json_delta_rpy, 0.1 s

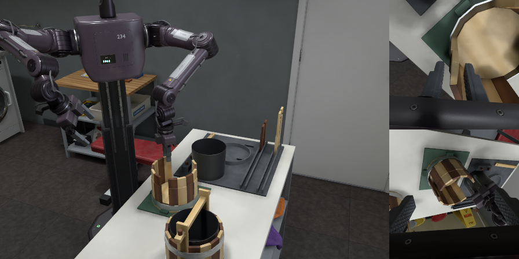R 537 -187 1216, -18 54 -82, -86 32 40, 110. L 455 120 984, 0 0 -100, 100 2 0, 27. Base. Camera 1727 -247 1778, -83 32 -45, 37 93 -1

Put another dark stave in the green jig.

{"left": {"position": {"x": -3.0, "y": 14.4, "z": 13.2}, "rotation": {"roll": -0.1, "pitch": -0.1, "yaw": 1.4}}}
